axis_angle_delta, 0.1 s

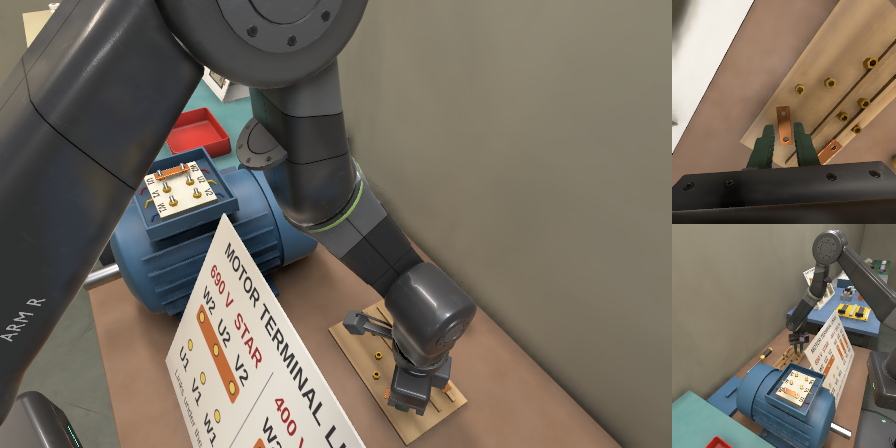R 526 -184 30, 0 0 -100, 89 45 0, 23. Base. Camera 270 -278 629, 52 49 -70, 69 -72 1

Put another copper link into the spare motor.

position: 0.1 0.1 -0.9; rotation: -0.02 -0.97 -0.24 0.1
base: 0.0 0.0 0.0
